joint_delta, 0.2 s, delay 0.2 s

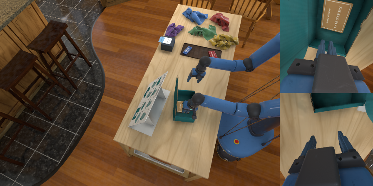R joints -4 16 92 1 -98 -85, 564 -178 116, 16 3 -99, 99 -2 16, 70. L joints -13 30 68 1 -86 -83, 646 81 107, 20 -7 -98, -97 9 -21, 13. Torso joints 670. Base. Camera 862 605 1296, 9 -49 -87, -100 -5 -7

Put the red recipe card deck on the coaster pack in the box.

R610434577511464369500 B500500500
